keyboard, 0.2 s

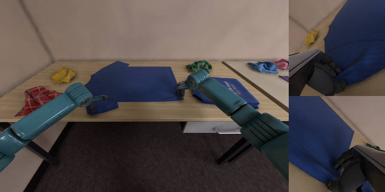R 222 446 531, 0 100 2, 0 -2 100, 33, tips 15 24 124, 21 72 125, 4 72 125. L -282 446 408, -1 100 1, 54 2 -84, 22, tips 16 -32 122, 21 -67 124, 4 -71 124. Base. Head 0 40. Camera 1241, 0 64 77, 100 0 0

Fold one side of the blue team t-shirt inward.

R> x19 thumb 1 10 -3 index 0 -7 -2 middle 0 -5 -1 L> x1 thumb 0 3 1 index 0 -1 0
